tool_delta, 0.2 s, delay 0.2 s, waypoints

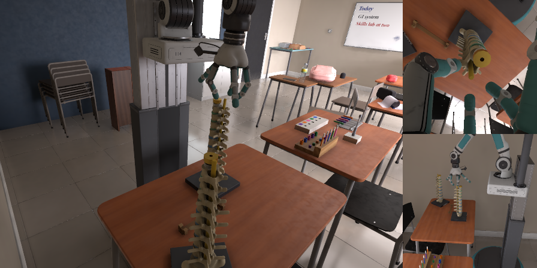R 88 211 715, -3 100 4, 91 1 41, 50, tips 0 -33 147, 112 -36 130, 19 27 146, -20 27 146, -113 -36 130. Base. Camera 574, 2 44 90, 100 -5 0

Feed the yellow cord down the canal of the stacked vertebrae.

R500500442500500500499t500500500i500500500m500500500r500500500l501500501 B499499500
